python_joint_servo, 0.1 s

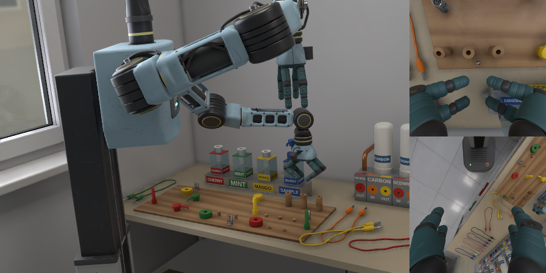R joints 109 21 -88 98 109 -97 -12, 411 -17 1257, 0 0 -100, 0 100 0, 112, tips 19 -66 131, 19 66 131, -19 66 131, -19 -66 131. L joints 28 38 -23 64 43 -84 -35, 502 413 887, 0 0 -100, -82 57 0, 24, tips 19 20 109, 19 -20 109, -19 -20 109, -19 20 109. Torso joints 857. Base. Camera 234 -1265 1482, -4 97 -24, 100 2 -8
right.servo_j([1.907, 0.367, -1.530, 1.709, 1.905, -1.685, -0.203])
right.gripper.move(0.112)
right.move_thumb(0.019, -0.066, 0.131)
right.move_index(0.019, 0.066, 0.131)
right.move_middle(-0.019, 0.066, 0.131)
right.move_ring(-0.019, -0.066, 0.131)
left.servo_j([0.495, 0.655, -0.397, 1.111, 0.749, -1.465, -0.603])
left.gripper.move(0.024)
left.move_thumb(0.019, 0.020, 0.109)
left.move_index(0.019, -0.020, 0.109)
left.move_middle(-0.019, -0.020, 0.109)
left.move_ring(-0.019, 0.020, 0.109)
torso.move(0.857)
base.move(0.000, 0.000, 0.000)

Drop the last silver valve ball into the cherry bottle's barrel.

left.servo_j([0.496, 0.648, -0.401, 1.091, 0.746, -1.450, -0.609])
left.move_middle(-0.019, -0.020, 0.110)
left.move_ring(-0.019, 0.020, 0.110)
